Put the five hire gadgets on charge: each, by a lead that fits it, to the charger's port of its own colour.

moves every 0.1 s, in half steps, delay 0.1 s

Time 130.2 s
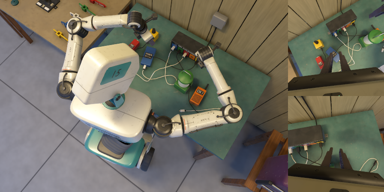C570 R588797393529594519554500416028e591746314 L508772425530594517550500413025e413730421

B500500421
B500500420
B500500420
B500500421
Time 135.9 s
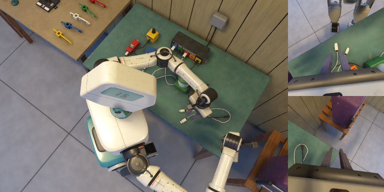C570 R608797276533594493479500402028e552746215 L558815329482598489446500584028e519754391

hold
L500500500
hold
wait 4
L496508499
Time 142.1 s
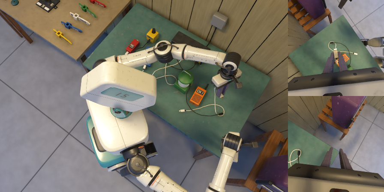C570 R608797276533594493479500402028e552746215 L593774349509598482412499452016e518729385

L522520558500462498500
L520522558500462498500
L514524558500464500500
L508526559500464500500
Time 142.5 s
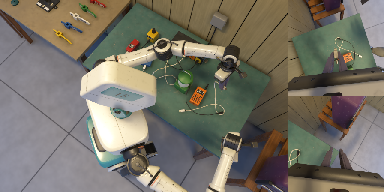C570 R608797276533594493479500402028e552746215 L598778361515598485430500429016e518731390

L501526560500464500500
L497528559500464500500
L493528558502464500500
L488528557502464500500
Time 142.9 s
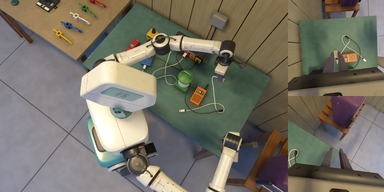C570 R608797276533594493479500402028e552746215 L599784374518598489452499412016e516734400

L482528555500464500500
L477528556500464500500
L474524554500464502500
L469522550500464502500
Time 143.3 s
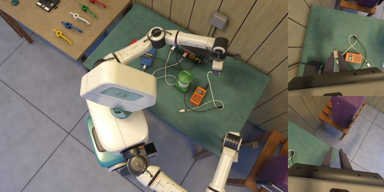C570 R608797276533594493479500402028e552746215 L595790387520598496479500402016e511737411

L463522549500464500500
L459520548500462500500
L456516544500462502500
L453514539500464502500
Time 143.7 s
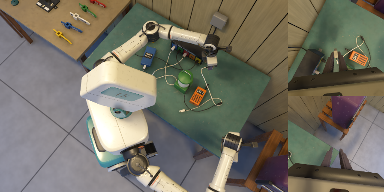C570 R608797276533594493479500402028e552746215 L587795398521598501507500400016e503739422

L447512537500464500500
L445510535500464500500
L442508530500464502500
L443510528500464502500
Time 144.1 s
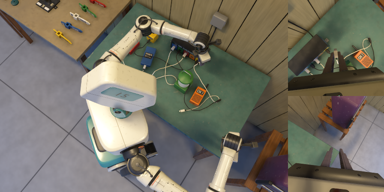C570 R607797276533594493479500402028e552746215 L576798407520598507535499406016e494740431

L447518525502462502500
L452530522500462502500
L461542520500464502500
L471550520500464502500
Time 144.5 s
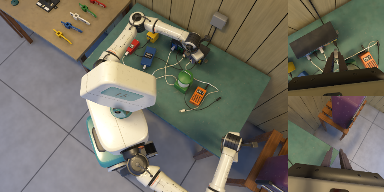C570 R608797276533594493479501402028e552746215 L564802412517598512560500420016e486742437

L484558517500466500500
L495558513500470500500
L498548510500478500500
L501536506500488500500
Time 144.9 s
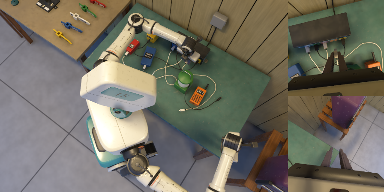C570 R608797276533594493479500402028e552746215 L560814416512598516578500438016e484747439

L501518504
hold
hold
hold
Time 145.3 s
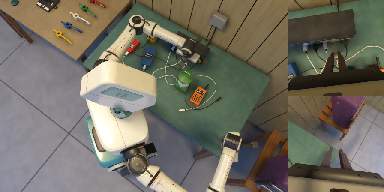C570 R608797276533594493479500402028e552746215 L560819417511598516582500442016e485749438

hold
hold
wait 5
L503502503
L510504510502500498500
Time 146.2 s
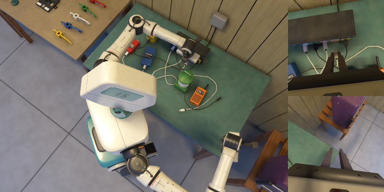C570 R608797276533594493479500402028e552746215 L560819418512598516582500442016e485749438

L517506518
L522506523
L521506525
L518502522
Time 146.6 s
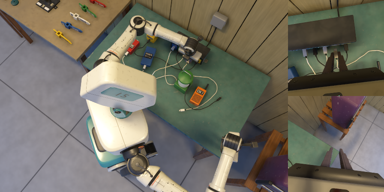C570 R608797276533594493479500402028e552746215 L564820422512598517582500442016e486750437

L515500518502500498500
L511500515
L511498517
L514498521503500497500
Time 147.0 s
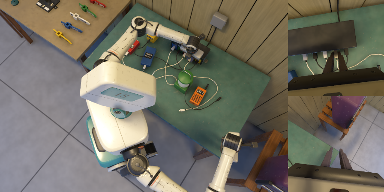C570 R607797276534594493479501402028e552746215 L566821424511598517581501442016e487750436

L514500521
L514500521
hold
hold
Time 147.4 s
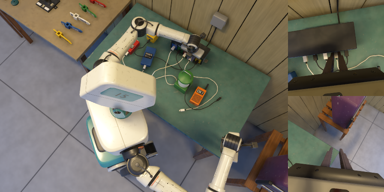C570 R607797276534594493479501402028e552746215 L567821426511598516581500442016e488750436

L509500514
L506500511
L503500507
L500500502502500498500
L498498500
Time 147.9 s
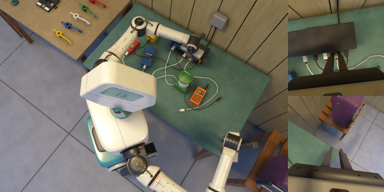C570 R608797276533594493479500402028e552746215 L567821426512598517581500442016e488750436

L497498497
hold
hold
L500498500
hold
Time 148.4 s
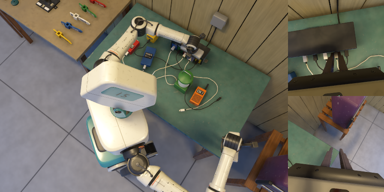C570 R608797277533594493479500402028e552746215 L567821426513598518581500442016e487750437

hold
hold
L498500500500500500512
hold
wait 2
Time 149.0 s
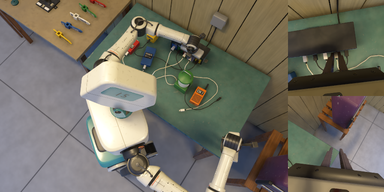C570 R608797276533594493479500402028e552746215 L567821426512598517581500442016e487750437

hold
hold
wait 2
R498506518500494500497 L497486495
R497512540500488500500 L492472492498500500472
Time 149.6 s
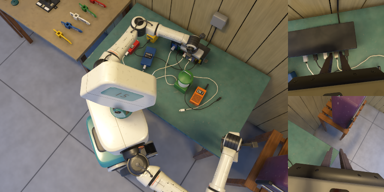C570 R608797277533594493479500402028e552746215 L567820425512598518581500442028e487750437

R495518569500478500500 L484460490494500501500
R494522593500470500500 L479454491487500501500
R491522605500466500500 L477456491477502503500
R493520609500466500500 L477464491469502503500
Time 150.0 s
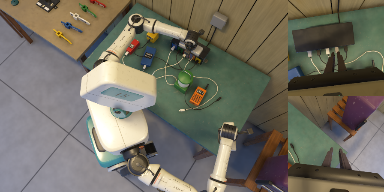C570 R607801294534594499498500400025e557747223 L563811423512599510581496442000e484747439

R493520607500466500500 L480470489464504504500
R493520607502466498500e524504569 L480472487464506504500
R493520607502466498500e520502570 L480470489464506504500
R491520608500466500500 L480468489464508504500
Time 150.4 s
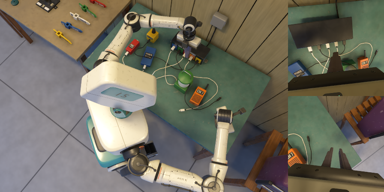C570 R605806318533594508524500403025e563749238 L558804421509598484579483442000e479747441

R491522608500466500500 L481466492465508503500
R491524607502466498500 L483466492469508501500
R492528601502468498500 L487468493479506502500
R492530594502470500500 L491476496487504503500
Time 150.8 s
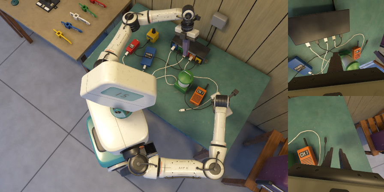C570 R603811342530594516548500412025e566751256 L554797419505591460576470443000e477748442

R494526572502480500500 L497486497
R496520546500488498500
R499510522
hold
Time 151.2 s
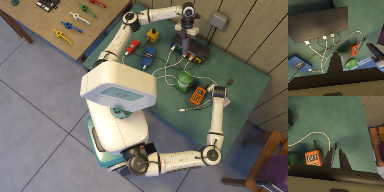C570 R602816356527594520560499420025e565754269 L554794419504590456576469443000e478748442

hold
hold
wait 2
L500502502
hold
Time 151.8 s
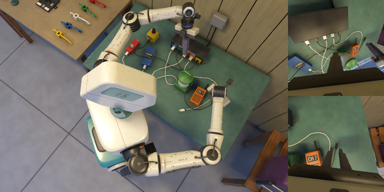C570 R602816356528594520560500420025e565754270 L554794419504590456576469443000e478748442

hold
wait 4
R503508503
R507518504
R511530506502502500500
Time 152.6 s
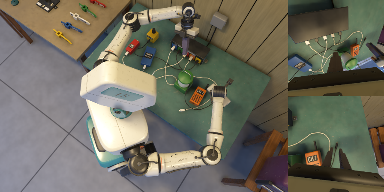C570 R603817356528594520560500420025e565754270 L554794419504590456576469443000e478748442

R516538510
R514538509
R512532509500500500500
R509522506
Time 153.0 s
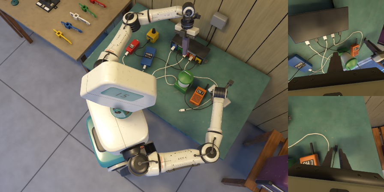C570 R606824358527594521559500419025e564758272 L554794419504590456576469443000e478748442

R505512503
hold
hold
R500500500500500500475
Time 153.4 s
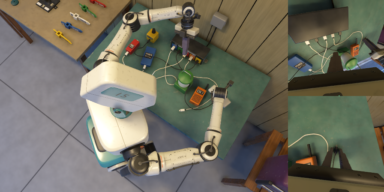C570 R607828359527594521559500419025e564760274 L554794419504590456576469443000e478748442

hold
hold
hold
hold
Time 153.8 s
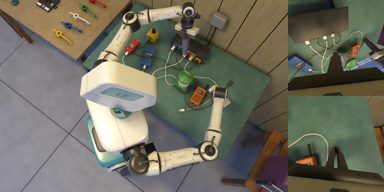C570 R607828359527594520559500419010e564760274 L554794419504590456576469443000e478748442

hold
R496488499 L505512489
R491472494 L511524476
R490446492 L520538457500502500500
R487424493 L525548442
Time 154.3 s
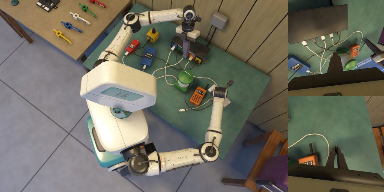C570 R606823358528594521559500419010e564758273 L555798415504590456576469443000e479749442

R485408493500496502500 L529554435
R481400494500494502500 L528552437
R473400494498494500500 L521540451500502498500
R465404492498494500500 L513528470
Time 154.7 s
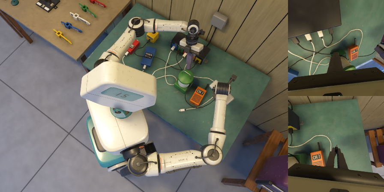C570 R602802356527594522561501421010e565749270 L561809401503590456575469442000e484754438

R450412487500494500500 L507514487
R436422484500494502500
R424436483500496502500
R413450485500496502500
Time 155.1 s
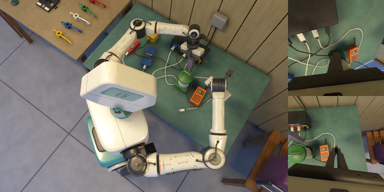C570 R590783354526594523565500424010e565740266 L563812399503590456575469441000e486756437

R405464487498494500500
R398476490498494502500
R395488495500494502500e496482507
R394498499500494502500e495480515
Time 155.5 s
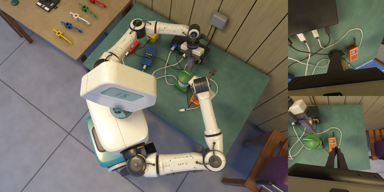C570 R568776351525594523568500427010e564735265 L563812399503590456575469441000e486756437

R394508506500494502500
R397518512500494502500
R400526519500494502500
R403536522500494502500
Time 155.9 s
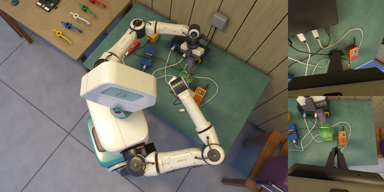C570 R545778353524594525571500430010e563731270 L563812399503590456575469441000e486756437

R410548525500494502500
R422560530500494500500
R447574529500494500500
R472584525502494502500
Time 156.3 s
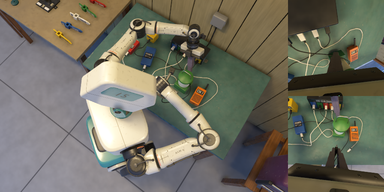C570 R526790359523594525574499433010e560733284 L563812399503590456575469441000e486756437

R507588514502494502500 L500500498
R538588506500492500500
R554582508500494500500
R557574510502496500500
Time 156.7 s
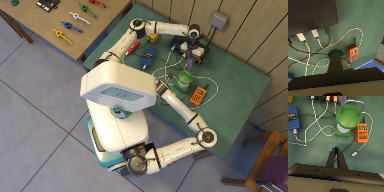C570 R530810362521594526577500437010e561743286 L563812398503590456575469441000e486756437

R545558510502496498500
R529540508
R515518507
R503504503500500500500
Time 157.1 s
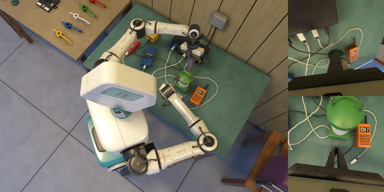C570 R538821364521594527579500438010e563751282 L563812399503590456575469441000e486756437

hold
hold
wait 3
R500498502
hold
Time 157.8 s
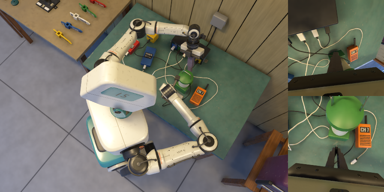C570 R538821364521594527579500438010e563752282 L563812399503590456575469441000e486756437

hold
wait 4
R503504503 L500508498
R509506506500502500500 L501516494
R512508513 L501530486500502502500
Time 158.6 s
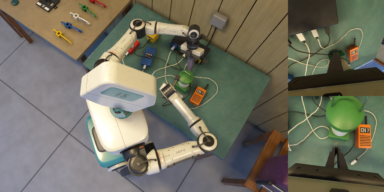C570 R539821365521594527579500438010e562752282 L563813398503590456575469442000e486756437

R515510518500502500500 L500538482
R516508520 L500538484500502500500
R516502520 L499532485
R515500518 L499522487
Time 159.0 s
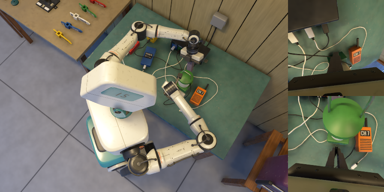C570 R542823369521594527578500437010e562753284 L563821395502590456574469440000e487759436

R515500516 L498512491
R517498518 L499504494
R518498520503500497500
R519498525
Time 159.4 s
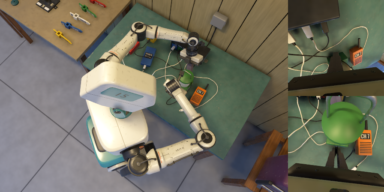C570 R544823371520595525578500437010e561753286 L563823394503590457574469440000e487760436

R521498525
R521496525507502495500
R520496523
R517496518507500495500
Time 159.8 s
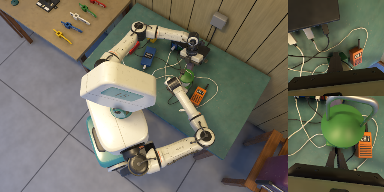C570 R545824373521595524577499437010e561753288 L563823395504590458574469441000e487760436

hold
R515496516
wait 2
R512496511
R509496506
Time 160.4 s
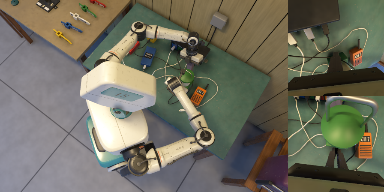C570 R546824374521595525578500437010e560753288 L563823395504591458574469441000e487760436

R502496498505500497500
R496496491502500498500
R492496490
R492496492
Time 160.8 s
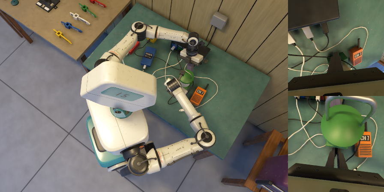C570 R545824372521594526578500437010e561753286 L563823394503590457574469440000e487760436

R495498495
hold
R498498498
hold
hold
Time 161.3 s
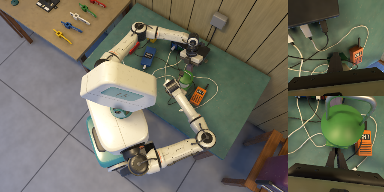C570 R544823371522594526578500437010e561753286 L562823393502590456574469440000e487761436

R500498500500500500512
hold
hold
hold
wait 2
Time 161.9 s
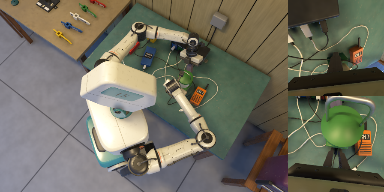C570 R544823371521594526578500437022e561753286 L562823393502590456574469440000e487761436

hold
hold
R499488496 L503488507
R498472491500498500504 L505474513
R501462488500492500500 L509454516
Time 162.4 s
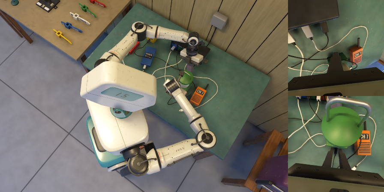C570 R544821371521594527578500437022e561753285 L563821394502590456574469440000e487760436

R504462482500486500500 L513438513
R506474483500476500500 L534432495500496500500
R507486487500466500500 L553434473500490500500
R507494487500462502500 L565440455500486500500
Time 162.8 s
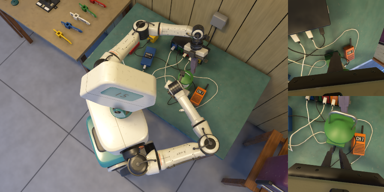C570 R545814367518594530586500449026e563749280 L568808395503590456575469442000e490755434

R505494489500462502500e507494467 L568444449500486500500e530486474
R503496488500462500500e504496482 L556454457500490500500e547466455
R505498489500462500500e506502471 L539470472502496502500
R507498487500462500500 L521484486
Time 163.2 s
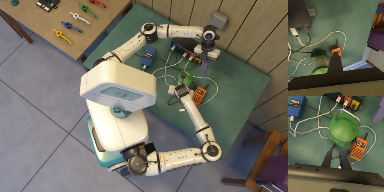C570 R546813365508594533597500477026e565748272 L581796385507590456580469449000e502748424

R506496489500462500500
R505496489500462500500
R505498485500462500500
R505498487500462500500
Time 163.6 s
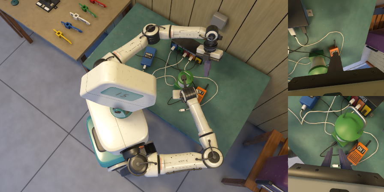C570 R547813362498594534600500506026e566749266 L583795384507590457581469449000e504746421

R505498487500462500500
R505500487500462500500
R505500485500462500500
R505500485500462500500
